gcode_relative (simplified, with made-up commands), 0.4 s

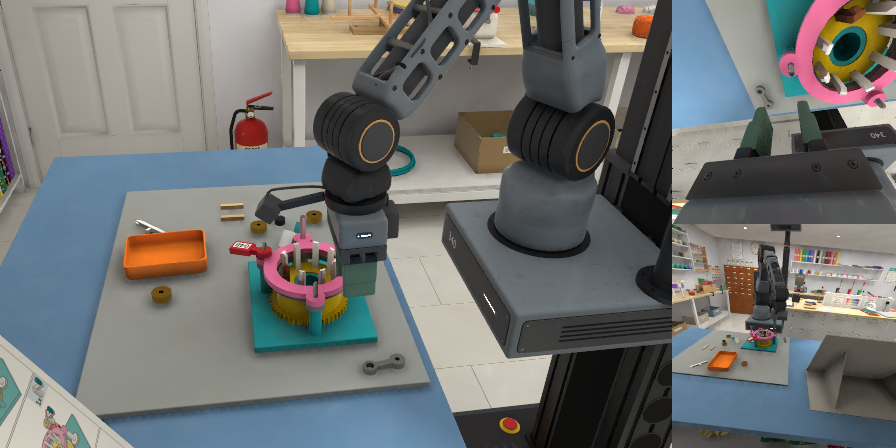R 392 180 119, -4 1 -100, 1 -100 -1, 34. Base. Camera 529 799 573, -15 -84 -52, -99 16 3

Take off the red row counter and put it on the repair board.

G91 G1 X60.7 Y-64.2 Z15.4 A0.1 B2.0 C-16.6 S33.8
